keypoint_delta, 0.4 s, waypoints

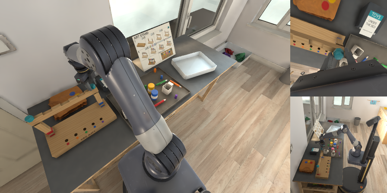R -309 550 487, 0 100 0, 26 0 97, 40. Base. Camera 784, 0 80 60, 100 0 0

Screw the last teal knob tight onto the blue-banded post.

R500500500551499510448499489 B500500500
